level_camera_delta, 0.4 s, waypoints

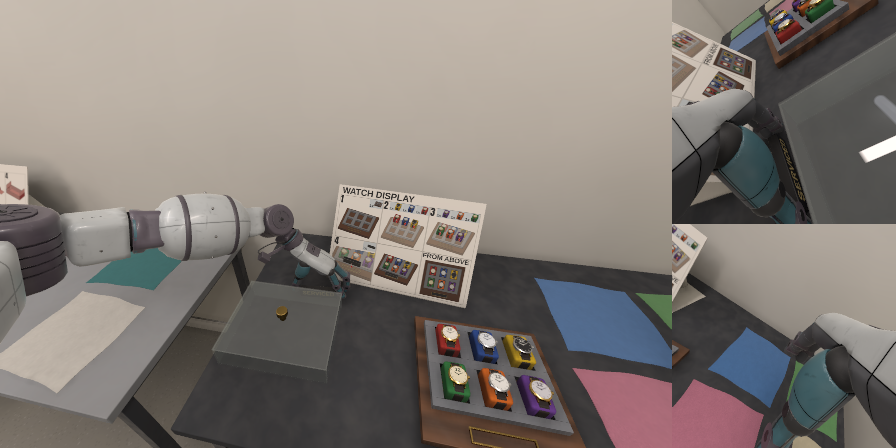R 700 308 231, 0 100 0, 17 0 98, 119, tips 21 -13 152, 30 130 154, 6 130 155. L -49 619 546, 0 100 0, -99 0 11, 119, tips 22 14 152, 30 -128 154, 6 -131 155. Base. Head 10 35. Camera 1486, 0 57 82, 100 0 0

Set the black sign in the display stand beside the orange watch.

R500500500 L500500500500500500489t500489502i500505501m500505500 B500500500
